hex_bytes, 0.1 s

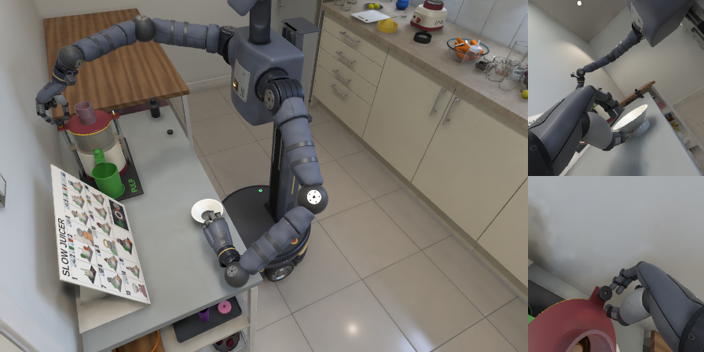R -690 706 992, 0 100 0, -89 0 -45, 27, tips 15 26 124, 24 68 126, 6 68 126, -10 40 66, -21 40 60. L -128 915 708, -36 59 72, 26 81 -53, 30, tips 15 -24 124, 23 -69 126, 6 -69 125, -10 -40 66, -21 -39 60. Base. Camera 1718, 3 69 72, 100 -4 0

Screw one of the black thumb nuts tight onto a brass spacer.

8B78057FF800800800BC98008008008008008008008008008008008008008008007FF7FC804800800800B098008008008008008008008008008008008008008008007FF8007FC
